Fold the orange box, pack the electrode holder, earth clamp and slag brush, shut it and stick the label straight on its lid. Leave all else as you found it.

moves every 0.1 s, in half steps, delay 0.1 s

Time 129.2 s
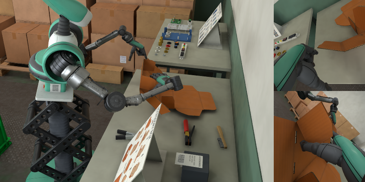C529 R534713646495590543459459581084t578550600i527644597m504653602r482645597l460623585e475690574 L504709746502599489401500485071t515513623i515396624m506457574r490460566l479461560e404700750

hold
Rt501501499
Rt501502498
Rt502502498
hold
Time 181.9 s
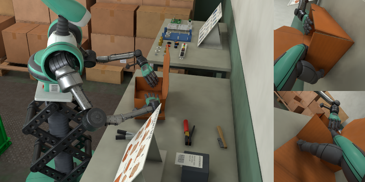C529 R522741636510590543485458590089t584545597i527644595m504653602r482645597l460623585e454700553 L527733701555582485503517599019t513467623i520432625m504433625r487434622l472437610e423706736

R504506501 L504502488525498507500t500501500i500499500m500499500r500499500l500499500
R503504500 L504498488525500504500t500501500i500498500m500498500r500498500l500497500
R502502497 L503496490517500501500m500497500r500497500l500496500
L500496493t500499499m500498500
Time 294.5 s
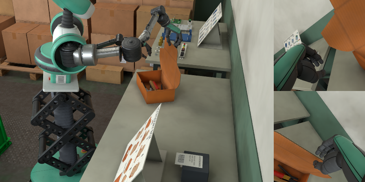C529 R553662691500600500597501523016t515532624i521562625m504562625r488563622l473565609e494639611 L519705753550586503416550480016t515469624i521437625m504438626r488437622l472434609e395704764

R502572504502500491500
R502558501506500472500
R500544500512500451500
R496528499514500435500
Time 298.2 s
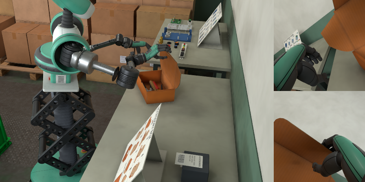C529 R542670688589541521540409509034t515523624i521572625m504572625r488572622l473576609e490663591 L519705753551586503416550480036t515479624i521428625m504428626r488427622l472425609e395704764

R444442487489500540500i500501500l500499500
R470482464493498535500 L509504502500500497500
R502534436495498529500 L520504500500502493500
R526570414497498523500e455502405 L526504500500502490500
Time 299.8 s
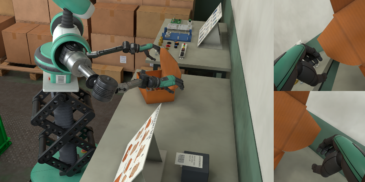C529 R560706642561574527573434518036t515521624i521573625m504573625r488573622l473575609e468662556 L537707753571571503431570483036t515479624i521428625m504427626r488427622l472425609e404709754

R524502518
hold
R499498504501500498500
R502500504
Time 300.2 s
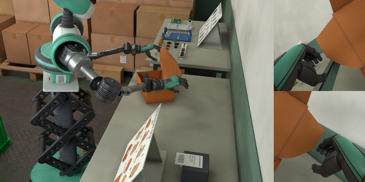C529 R563706644565570530569429517036t515521624i521573625m504573625r488573622l473575609e469665558 L538707753571570503431571483036t515479624i521428625m504427626r488427622l472425609e404710754

hold
hold
R501500511 L509502495
R501500521 L515502487
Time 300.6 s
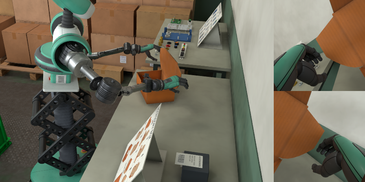C529 R563706644565570530569429517036t515521624i521573625m504573625r488573622l473575609e470665559 L538707752571570503431571483036t515479624i521428625m504427626r488427622l472425609e405710753

R496500522e510496507 L511500483
R488500516 L498502483
R479500511 L487502485
R474500508 L481500485
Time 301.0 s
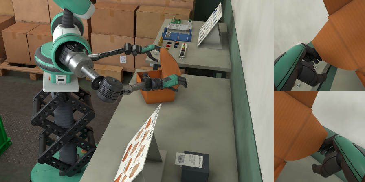C529 R561706647565570530569429516036t515521624i521573625m504573625r488573622l473575609e471665560 L538707748571570503431571483036t515479624i521428625m504427626r488427622l472425609e405711750

R467498510 L475500483
R459498514 L469500478
R447498523 L464498465
R440496532 L462498451
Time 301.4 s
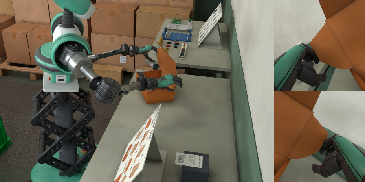C529 R553706648565570530569429515036t515521624i519572625m504573625r488573622l473575609e468665557 L532706744571570503432571482036t515479624i520428625m504427626r488427622l472425609e399713747

R443498544 L466498439i502500500
R453502555i502500500 L478502433
R465502562e524516528 L494502432
R479504560e527514534 L506504439
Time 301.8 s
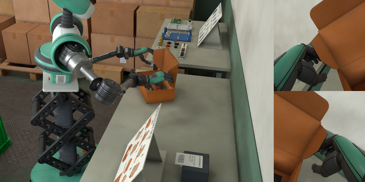C529 R543705658565570530569429516036t515521624i521573625m504573625r488573622l473575609e470667561 L527706731572570503432571483036t515479624i521428625m504427626r488427622l472425609e396717737

R494502528i501499501 L507502475
R509502485 L501502518
R521502450 L496502555
R529502436 L494502574i500499500
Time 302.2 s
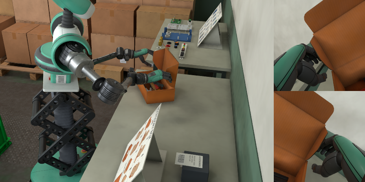C529 R543706656565570530569429516036t515521624i522572626m504573625r488573622l473575609e470667560 L527706732571570503431571483036t515479624i522428625m504427626r488427622l472425609e396717738

R535502431 L499502583
R540502435i499500499 L505504582
R531502456 L506504560
R515502481 L504502528
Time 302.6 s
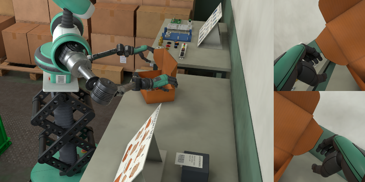C529 R550706644565570530569429517036t515521624i521572625m504573625r488573622l473575609e464663554 L527706747571570503431571483037t515479624i521427625m504427626r488427622l472425609e394712750

R504500498i500501500
hold
hold
hold
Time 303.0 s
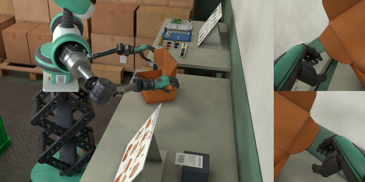C529 R550706643565570530569429517036t515521624i521572625m504573625r488573622l473575609e464663554 L527706747571570503431571483037t515479624i521427625m504427626r488427622l472425609e394712750

R500500503
R499500504
hold
R500500503
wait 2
R516492502499490522500t500495500i500505500m500504500r500505500l500505500 L515490507491512518500t500504500i500496500m500496500r500496500l500495500
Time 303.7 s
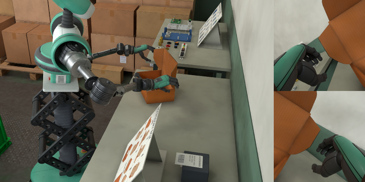C529 R550706643565570530569429517036t515521624i521572625m504573625r488573622l473575609e464663554 L527706747571570503431571483037t515479624i521427625m504427626r488427622l472425609e394712750

R528482504497478543500t500489500i500510500m500510500r500511500l500510500e508448493 L527480511481524538500t500510500i500490500m500490500r500490500l501493500
R531474506500476546500i500510500m500510500e512438497 L528476516480524543500t500510500m500490500r500490500l500490500
R524480508501480538500l500506500 L521484516482520537500r500493500l500493500
R518484506499482534500 L519484512484518531500
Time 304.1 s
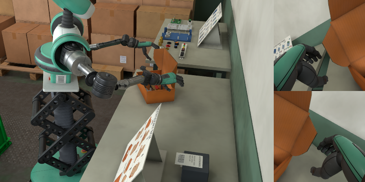C529 R554702644538585537582451528056t515511624i521583625m504583625r488583622l473585609e467653553 L531703748551585484414549488056t515488624i522418625m504418626r488417622l472415609e405697770

R516486505498484532500 L518484509486518527500
R516486505501486528500 L518486509489516524500t500501500
R516490505500486526500 L517490508490514523500
R516488502499486524500 L517490508489512521500
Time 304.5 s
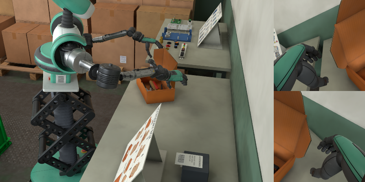C529 R557700645517590540587468538058t515510624i521583625m504583625r488583622l473586609e472643557 L533700749532591472405532495058t515490624i522417625m504417626r488416622l472414609e415689774

R516488502499488524500 L515490507489512521500
R521486506498484532500e528504529 L520488507485516529500
R526484512499478544500e543520549 L528484509482522539500
R518482529501476544500 L532482492482524537500
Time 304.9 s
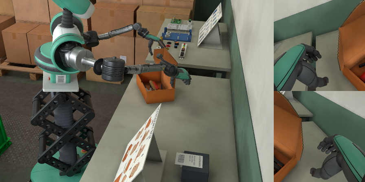C529 R560697645491592538587488548058t515510624i521583625m504583625r488584622l473586609e478642564 L536697750509591460401511504058t515490624i522417625m504417626r488416622l472414609e428683772

R503486552502482530500 L526488462489516524500
R488494561499490514500 L516498444495508514500
R479496560 L507496442
R477498553500500500500 L502500446
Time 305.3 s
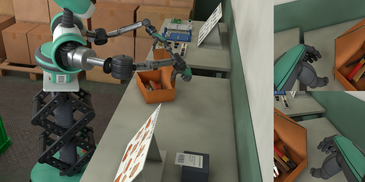C529 R558694656475589537583500555058t515510624i521583625m504583625r488584622l473586609e484642573 L539695740494589455401499512058t515490624i522417625m504417626r488416622l472414609e439679767

R478502551 L502502448
R483502552e506488512 L505502448
R486502557e510484520 L510504447t501500500
R488502549t501504500 L512504459
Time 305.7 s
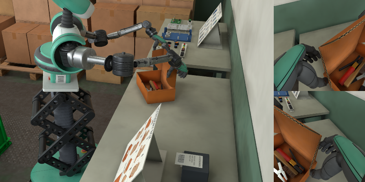C529 R554695666475589538583500555062t514507624i521584625m504583625r488584622l473586609e486640577 L540695729494589455401499512059t514491624i522417625m504417626r488416622l472414609e440682764

R494500528r500499500l500499500 L507500478t502499500
Rt502507500i500497500m500498500r500495500l500494500
Rt502511500i500494500m500497500 Lt503497500
hold
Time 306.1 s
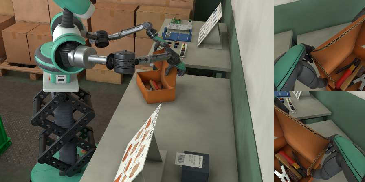C529 R553694669475589538583500555057t514511624i521584625m504582625r488580622l473581610e487639578 L540695726494589455401500512060t513492624i522417625m504417626r488416622l472414609e441682763

Rt501507500m500498500r500497500l500498500
Ri500495500m500498500r500496500l500497500 Lt504496500
Rt501501500 L500500503500498497500
R483496499502500484500t501500500i500496500 L484494498502498484500
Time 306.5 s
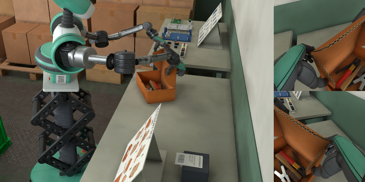C529 R553694669475589538583500555051t514515624i521582625m504579625r488576622l473578609e487639578 L540695726495589455401500512059t514491624i522417625m504417626r488416622l472414609e441682763

R459488494507500465500i500497500 L463486489507498468500
R448484493511500460500t501500500 L451486485509500462500t503496501e424530537
R452490493510500465500t502500500 L453492486508500463500t503498501
R461500495509500469500 L459500491507500468500
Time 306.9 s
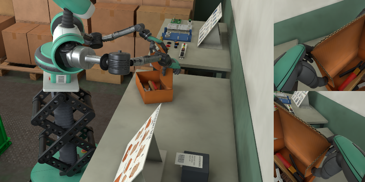C529 R545692667498590543581476554052t513513624i521581626m504579625r488575622l473577609e479636567 L533693723517590461404524512056t515488625i522417625m504417626r488416622l472414609e427688770

R466512499508498470500i500499500 L466510494506500469500
R467522500508498470500 L471522495508500470500t503500500
R470528497509500469500e465592458 L472530494508500470500
R475532496508502466500e461598462 L474534495506500469500t502500500
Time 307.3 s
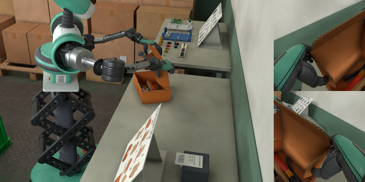C529 R538695667516586548573456553053t514512624i521581626m504579625r488575622l473577609e473646559 L527695722537586466411544514056t516488625i522417625m504417626r488416622l472414609e413692773

R479538494508502466500t501501500e459592471 L477538497507500468500t501500500i499499500
R482540497508500466500m500501500e457586480 L480542497507500468500t501501499
R482546497507500468500 L480548497507500468500
R480550497507502468500 L477554497508500470500t500500499
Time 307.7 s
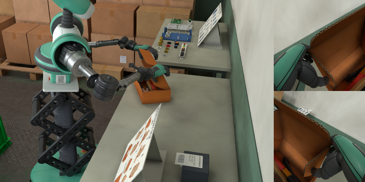C529 R534702665535577553560438550053t514512624i521580626m504580625r488575622l473577609e465663554 L522702721556577469424562517058t516490624i521416625m504417626r488416622l472414609e400696771

R482548497507502475500 L480552497506500476500
R492530497 L490532500503500487500
Lt501501501
hold
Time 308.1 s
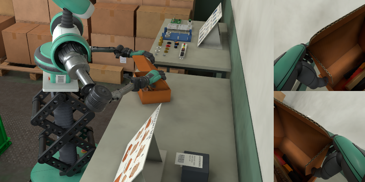C529 R532707664544571555553430548053t513512624i521581626m504580625r488575622l473577609e459672554 L519708720565571471431570519058t515489624i521416625m504417626r488416622l472414609e394699769

R505506504 Li501501500
hold
R493506500498502499500 L496506499
R481508495498504499500 L490508497500504500500
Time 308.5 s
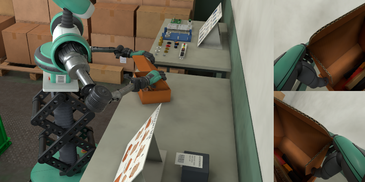C529 R531708664544571555553430548053t513512624i521581626m504580625r488575622l473577609e459673554 L519708720564571471431570519059t515490625i521417625m504417626r488416622l472414609e393699769

R469510494500506500500 L484510495500506500500t501499500
R468508493500506500500 L481508495500506500500
R478508496 L487508497
R493506500499502502500
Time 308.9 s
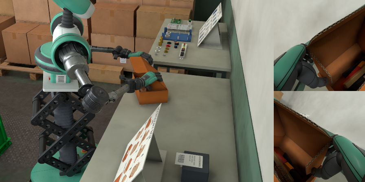C529 R526709662547571553554430546054t513512624i521583626m504580625r488575622l473577609e455672551 L516710719563571469432570521058t514490624i522416625m504417626r488416622l472414609e391696771

R500504503 Lt502500500i499501500
hold
R500502503500500500500
R505502504 L503500502t503500500 B499501499
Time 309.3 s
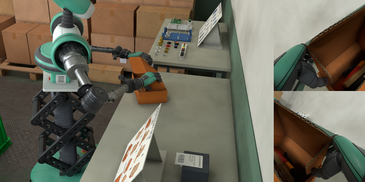C529 R525709662546571553555430546054t513512624i521583626m504580625r488575622l473577609e455672551 L516710719563571469432570521058t514490624i521416625m504417626r488416622l472414609e391696771

R509502505 L506500502500498500500 B497502497
R514502508500498500500 L509502505t503499500 B495505494
R515500509500496500500 L510502507500496500500 B493507492
R521500511500496500500 L511502509500496500500 B492509490
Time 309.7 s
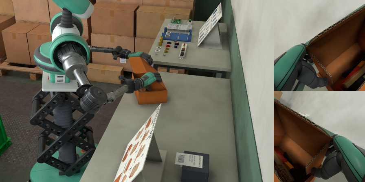C529 R526709662546571553555430546054t513512624i521583626m504580625r488575622l473577609e452673553 L516710718563571469432570522058t515490624i521417625m504417626r488416622l472414609e392697772

R524500511500496500500 L515502509499494502500 B491509488
R526502512500494500500 L517502508499494502500i501500500 B490510487
R529502512500494500500 L517502508500494500500t501499500 B489511487
R527502511500496500500 L517500508 B489511487
